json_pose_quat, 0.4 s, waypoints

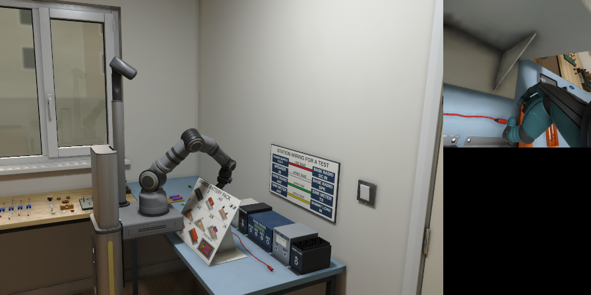R 425 27 127, 29 -15 -94, -81 49 -33, 15, tips 14 20 91, 14 59 91, 5 37 62. Base. Camera -399 -1602 760, 44 88 -18, 89 -45 2
{"arm": {"position": [0.425, 0.027, 0.127], "rotation": [0.092, -0.486, 0.858, -0.139], "gripper": 0.015, "thumb": [0.014, 0.020, 0.091], "index": [0.014, 0.059, 0.091], "middle": [0.005, 0.037, 0.062]}, "base": [0.000, 0.000, 0.000]}

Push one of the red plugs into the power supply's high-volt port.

{"arm": {"position": [0.435, 0.063, 0.059], "rotation": [0.094, -0.667, 0.732, -0.103], "gripper": 0.016, "thumb": [0.014, 0.019, 0.091], "index": [0.014, 0.060, 0.091]}}
